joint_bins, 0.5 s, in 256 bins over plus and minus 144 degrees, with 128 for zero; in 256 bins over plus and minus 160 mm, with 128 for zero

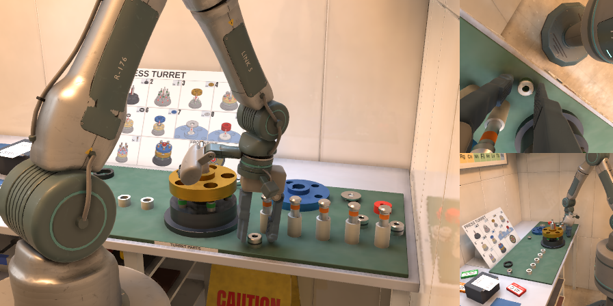R joints 14 24 126 8 35 -58, 422 -76 38, -8 11 -99, -60 79 13, 42. Torso joints 44. Base. Camera -405 -563 556, 80 50 -34, 53 -85 -1

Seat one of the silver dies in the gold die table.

128 128 128 128 127 128 55 128 128 128 128
